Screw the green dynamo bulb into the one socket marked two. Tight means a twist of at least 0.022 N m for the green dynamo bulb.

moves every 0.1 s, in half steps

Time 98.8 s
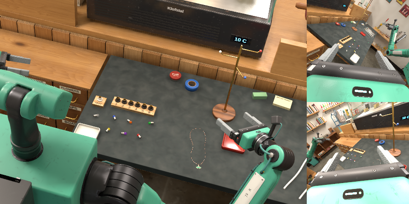C546 R586804529446515583584523550110e570864440 L411819591597521508515463408110e309851520

R499498498 L499498498500500500460
L516506498501500508460
L542520497503500520460
L571532496503500531460
L593538497504500539460
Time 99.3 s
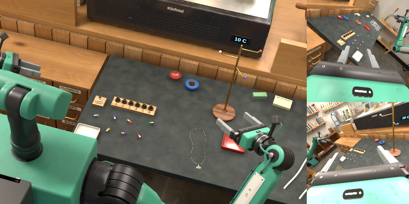C546 R586804529446516583584523550110e570864440 L423825591592538508521468408037e311848528

L606542496505500541476e567484592
L607542495504500539500e586494591
R499498496 L607540494504500537500e600496588
L605536494503500535500
L605536494503502531500
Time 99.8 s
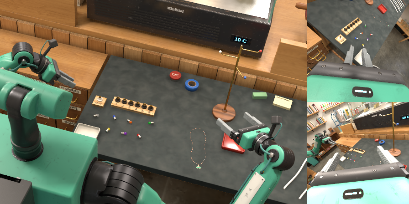C546 R587804529446516583584523550110e570864440 L453836590574567509530480407023e334845552

L606536496504502528500
L606538496503502525500
L607538495502502523500
L607538494503502520500
L605538494503504518500
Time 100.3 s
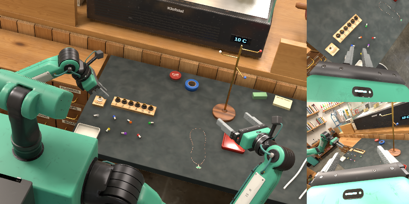C546 R587804529446516583584523550110e570864440 L483847589557582509530489405023e366842565

L604542497503504514500
L604544497504504509500
L604548497505504507500
L602552498505504502500
L598558499507506497500
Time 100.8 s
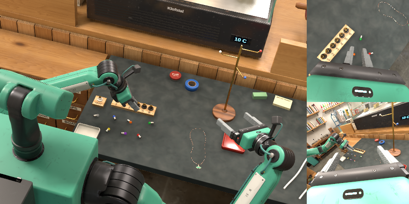C546 R587804529446516583584523550110e570864440 L512861588551586510527495404023e394840565

L590566500509506495500
L570566499508506493500e557526470
L543554501507504491500
L520534501505502492500
L503512501
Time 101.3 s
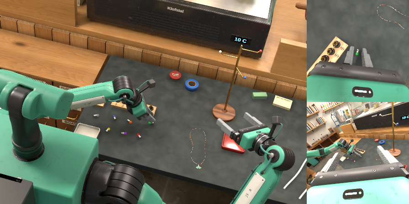C546 R587804529446516583584523550110e570864440 L526875589555582513523500403023e406844559

hold
hold
L499498498
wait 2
L497496497
hold
